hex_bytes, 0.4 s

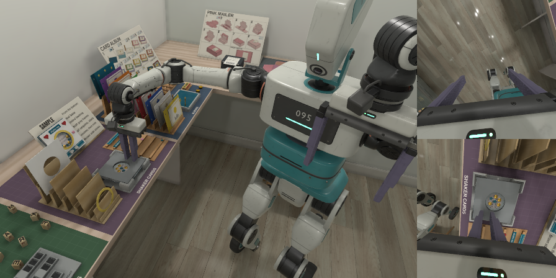R -252 697 765, 0 100 0, -95 0 31, 20. L 278 385 388, 0 100 0, -76 0 65, 128. Base. Camera 1603, 3 62 78, 100 -4 0

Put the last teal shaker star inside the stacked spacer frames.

3A26FE7F3800800800D8F800800800800800800000800800800
